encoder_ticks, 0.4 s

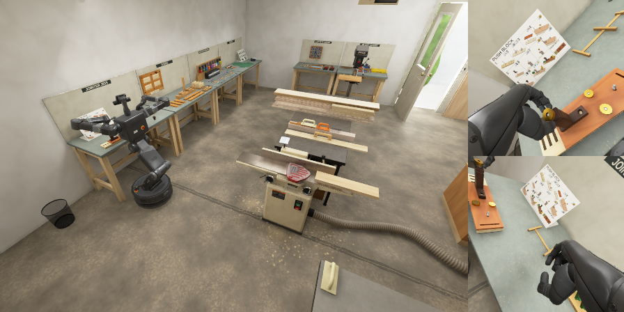R joints 70 105 -61 116 109 -59 -18, 341 -430 1067, 0 1 -100, 88 48 0, 6, tips 18 32 106, 18 62 108, 6 43 74, -10 40 66, -22 39 59. L joints 110 33 -106 133 59 -76 95, 370 56 1020, 0 0 -100, -98 20 0, 23, tips 15 -26 125, 24 -63 126, 6 -64 125, -10 -40 66, -21 -40 60. Torso joints 322. Base. Camera -1992 1375 2289, 37 -72 -59, -89 -45 -1
2841,3238,1349,3373,3288,1379,1849,6,18,32,106,18,62,108,6,43,74,-10,40,66,-22,39,59,3295,2425,844,3566,2724,1185,3131,23,15,-26,125,24,-63,126,6,-64,125,-10,-40,66,-21,-40,60,322,0,0,2048

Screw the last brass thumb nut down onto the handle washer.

2841,3240,1347,3370,3291,1379,1844,6,18,31,106,18,62,108,6,43,74,-10,40,66,-22,39,59,3300,2550,814,3499,2921,1527,2460,4,17,-49,118,22,-52,122,6,-53,121,-9,-40,61,-21,-40,57,322,0,0,2048
